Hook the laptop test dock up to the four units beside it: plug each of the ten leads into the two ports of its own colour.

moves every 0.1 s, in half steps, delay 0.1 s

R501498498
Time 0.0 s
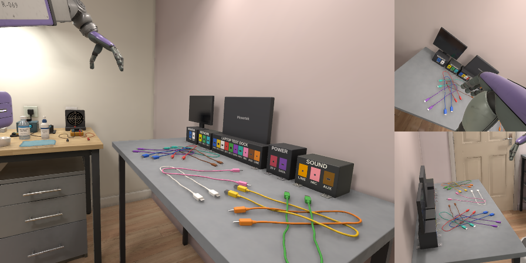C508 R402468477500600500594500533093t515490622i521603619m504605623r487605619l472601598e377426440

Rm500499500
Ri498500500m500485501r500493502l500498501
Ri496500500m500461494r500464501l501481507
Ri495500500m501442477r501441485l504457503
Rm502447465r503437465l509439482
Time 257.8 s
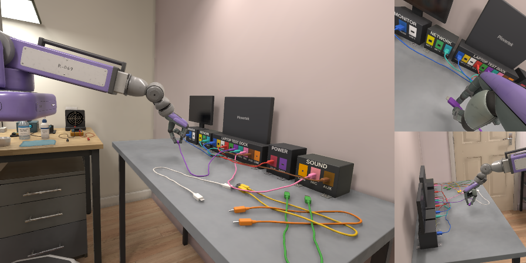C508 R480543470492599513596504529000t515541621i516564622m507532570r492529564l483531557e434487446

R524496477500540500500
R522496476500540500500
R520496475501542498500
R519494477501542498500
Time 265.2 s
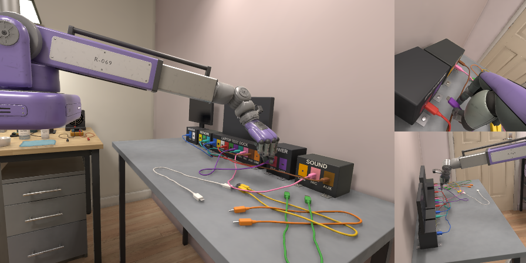C508 R560545415513598512552503415000t515540622i516562622m507532571r492529564l482531557e511490426

R507502478
R504500490500502500500
hold
hold
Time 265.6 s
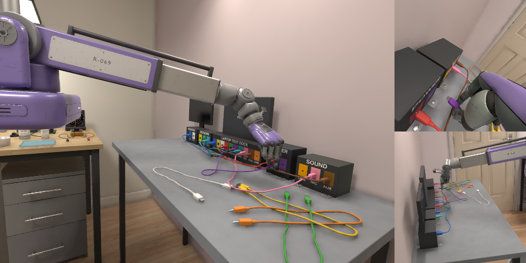C508 R561546411513598512551503414000t515540622i516562622m507532571r492529564l483531557e513491422

hold
R511506509499496502500
R522514518498492503500
R524516522495492504500
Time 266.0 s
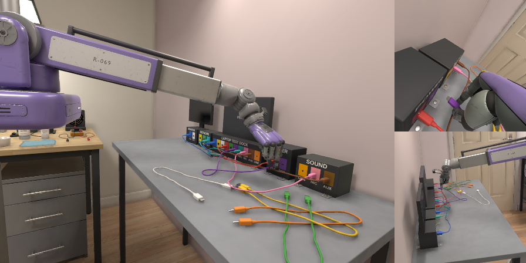C508 R563547413512599511553503415000t515540622i516562622m507532571r492529564l483531557e514492423

R522512518496492502500
R514506511
R510500506
R507498504
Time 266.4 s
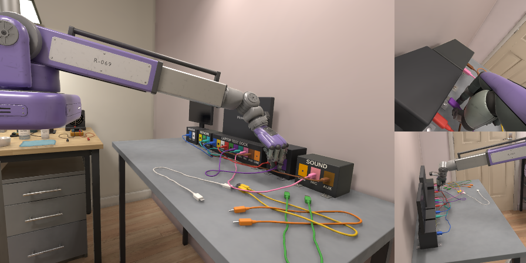C508 R567549416510599510556502417000t515540622i516562622m507532571r492529564l483531557e519494426

R505496503
R503496502
R503494502t502516493
hold
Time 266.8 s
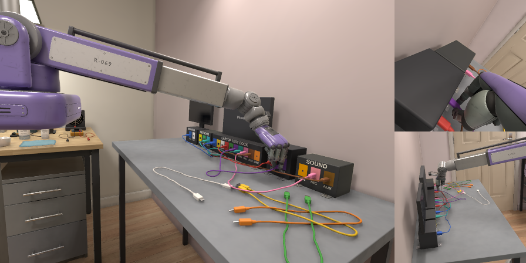C508 R568549417510599510556502417000t514540622i516562622m507532571r492529564l483531557e520494427

hold
hold
hold
hold
Rt505524488i503480494l501500501
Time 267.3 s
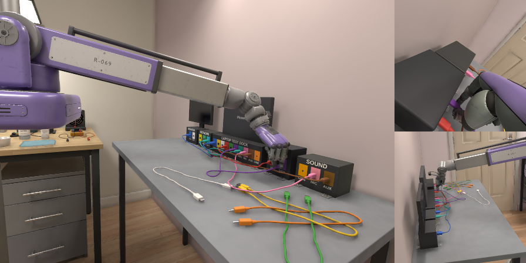C508 R568548417510599510556502417000t514540622i516562622m507532571r492529564l483531557e520494427

R500498500t506530483i505474490
R502496504500502500500i505473490
R504496505t506531483i506470489
R506496506500504500500i506470488l501501500
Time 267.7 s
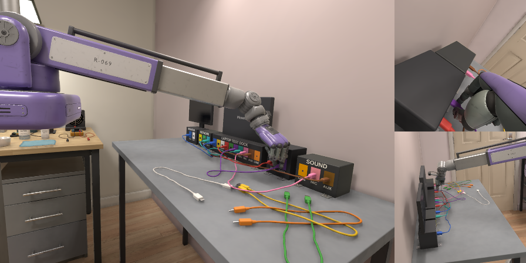C508 R568548417510599510555502417000t514542621i516563622m507532571r492529564l483530557e520494427

R507498507498504499500
R509500508498504499500
R509500508500504500500
R507500507
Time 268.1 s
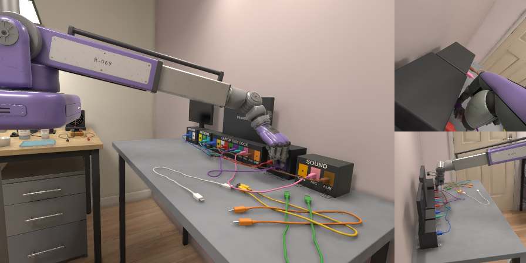C508 R569548418511599508553501415000t512543621i515564622m507533570r492529564l483531557e522494429

hold
hold
R501500503t510527486i505471490
R497500498t509523489i504475492
R493500496t509520491i504478494
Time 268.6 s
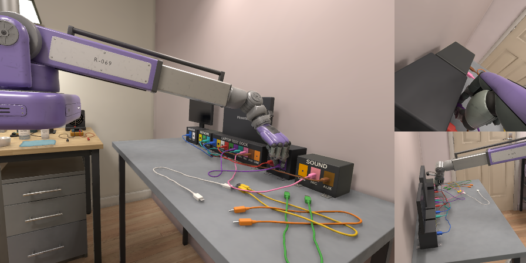C508 R569548418511599508552502415000t512543621i515564622m507533570r492529564l483531557e523494430

R490500494t507518492i503480495
Rt506518492i503482495
Rt504518492i502485496
Rt503518492i502486496
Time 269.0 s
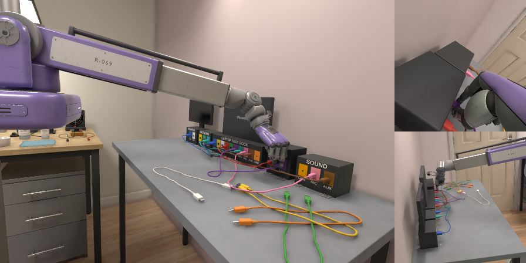C508 R568548418511599509553502415000t516541622i516563622m507533571r492529564l483531557e521493429

Rt502517492
Rt502516493
Rt501508497i500493499
Rt501500500i500499500r499500500l499500500
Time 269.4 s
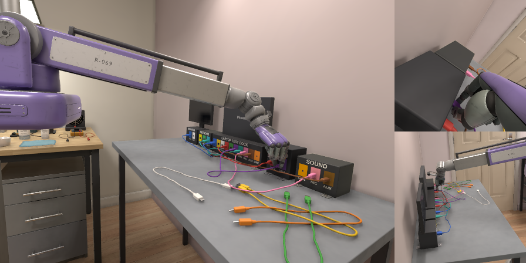C508 R568548418511599509553502415000t516541622i517564622m507533571r492529564l483531557e521493429

R499498497t500499500i500501500r500500499l499500500
R501498498t500499500r501500500l501500500
Ri500501500r501500500l501500500
Rt500499500i500501500
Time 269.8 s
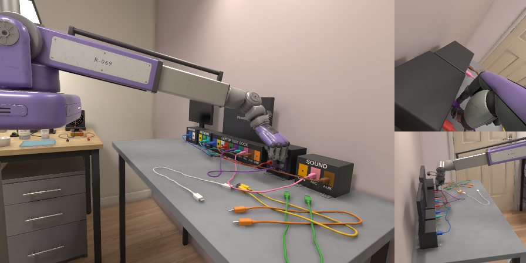C508 R568548417511599509552502415000t516539623i516565623m507532570r492529563l482531556e521493429

R496486495t500497499i500503500r499500500
R489468491
R469456481500504500500i500502500
R443456467500510500500t500496500m500500503r499501505l500501504
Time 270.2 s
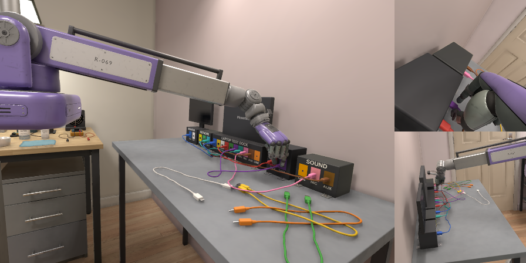C508 R568546417511599509552502415000t516537622i516567623m507532570r492529564l482531556e521491428

R425468458501520498500t499492500i499502500m499502511r500501506l500500506
R426484461500530500500m500501508l500501510
R433494468500536500500i499501500m500501508r500501509l500500506
R441498473500538500500i500499500m500501506r499501507l501500506
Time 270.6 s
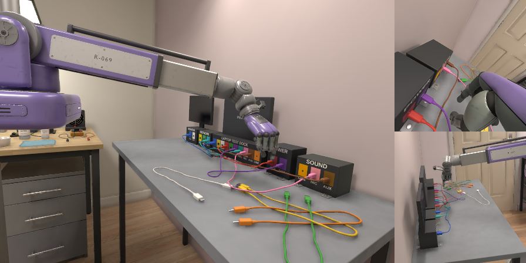C508 R555539410512599508541502409006t515531622i516569623m507533578r492530569l482531562e510486424

R443500474500540500500i500498500r499501506l500500505
R445502475499540502500i500497500r499501503l500501505
R445504475499540502500m500501503l500501502
R445502475500538500500m500501502l500501502
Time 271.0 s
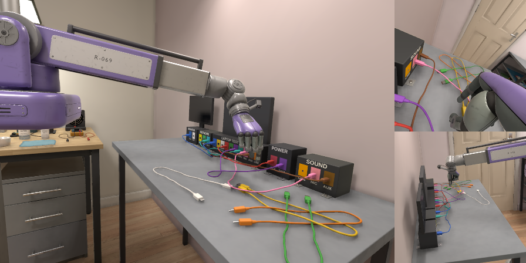C508 R543539404514599504515502401007t515529622i516568623m507534584r491531577l482531569e504486424

R445502475500538500500m500502503
R446502473499538502500
R448502474499540502500
R447502476500540500500
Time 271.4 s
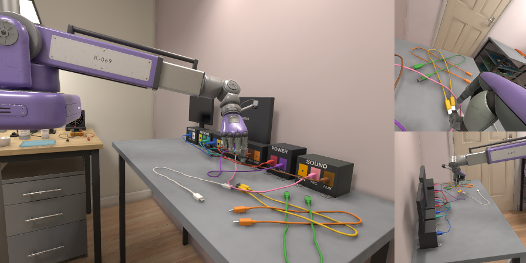C508 R533540399515599500489502401008t515529622i515566623m507536587r491531578l482532570e500486422

R447504476502538501500
R446504473502538501500
R448506474500538500500
R447508476499538502500
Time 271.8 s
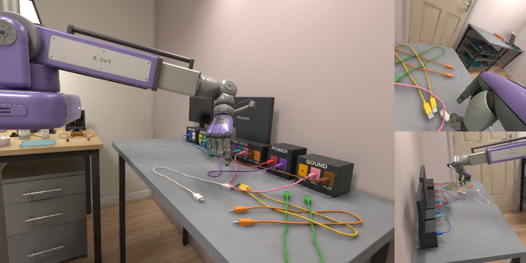C508 R522541394515599497463503407008t515529622i515566623m507536587r491531578l482532570e497486418

R447510476499538502500
R446514473500538500500
R446516473500538500500
R448518474500538500500
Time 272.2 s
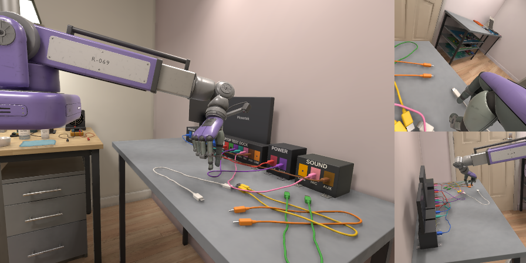C508 R511543389514599492439502421008t515529622i515566623m507536587r491531578l482532570e493488414

R451516476501536503500
R454516479501534503500
R461514483500528500500
R469512485500522500500
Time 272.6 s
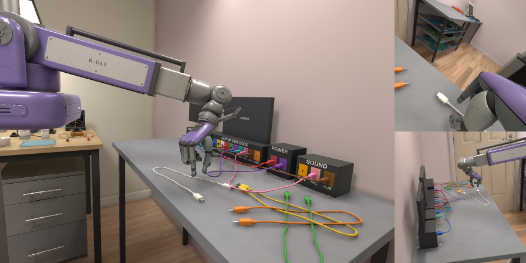C508 R501546385511599489421502438008t515529622i515566623m507536587r491531578l482532570e490491407

R481506488500514500500
R492502495
hold
hold
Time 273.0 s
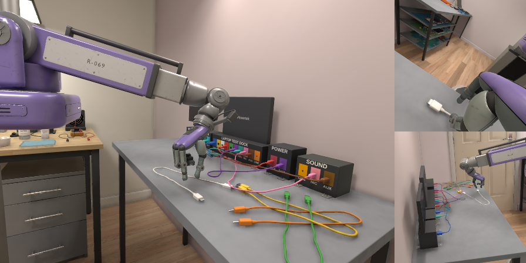C508 R496548383510599488415503448008t515529622i515566623m507536587r491531578l482532570e489492404

hold
hold
R500500500
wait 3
R505510489
R511520479
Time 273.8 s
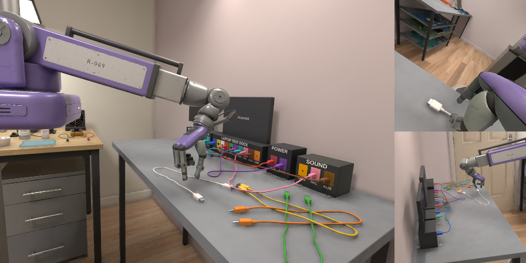C508 R496549383510599488415502447008t515529622i515566623m507536587r491531578l482532570e489493404

R515526472
R515530472500498500500
R512530477
R508528484
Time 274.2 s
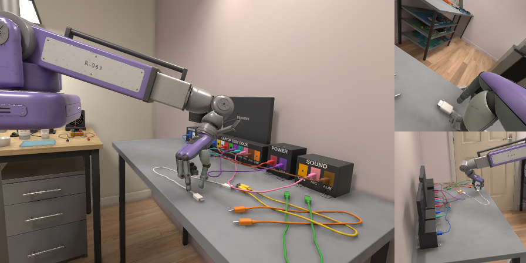C508 R499554377510599488415502447008t515529622i515566623m507536587r491531578l482532570e492497401

R504522490
R502516497
R501508498
hold
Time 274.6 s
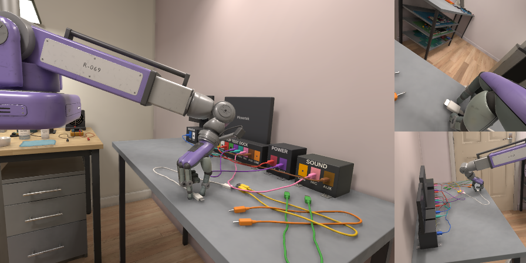C508 R500558376510599488415503447007t515529621i515566623m507536587r491531578l482532570e493501399

Rt500501501i500497500
Rt500503501i500496500
hold
Rt500504500i500496499
R498506499t500504500i500495499
